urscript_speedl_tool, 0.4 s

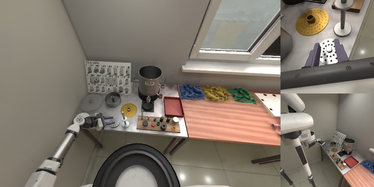R -205 687 352, 72 57 39, 48 0 -88, 34. Base. Camera 743, 0 74 67, 100 0 0

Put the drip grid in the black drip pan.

speedl(in_tool([-0.037, -0.001, 0.025, -0.01, -0.01, -0.01]), a=5)
rq_move(186)
set_base([0.000, 0.000, 0.000])
